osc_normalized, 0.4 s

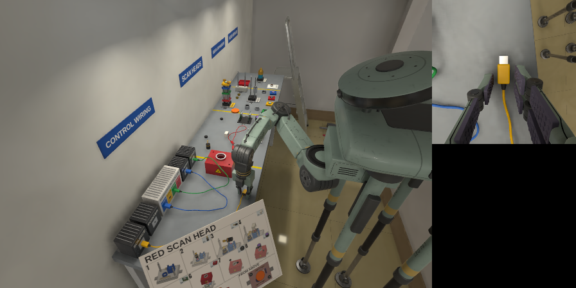R 512 34 871, -2 -10 -100, -98 19 0, 31. Base. Camera 376 703 1672, 29 -74 -61, -95 -32 -5

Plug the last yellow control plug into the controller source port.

[0.000, 0.000, 0.000, 0.000, 0.000, 0.000, 1.00, 0.000, 0.000, 0.000]
